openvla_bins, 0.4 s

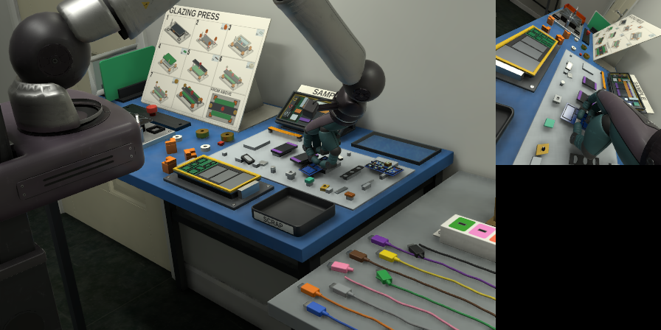R 151 5 1394, 6 92 40, -52 -31 80, 1, tips 18 35 106, 19 57 108, 7 44 68, -10 40 61, -21 39 55. Base. Camera 617, -8 -90 -42

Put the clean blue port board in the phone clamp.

83 124 108 127 113 121 0 128 129 128 128 127 127 128 128 126 128 128 127 128 129 126 128 128 128
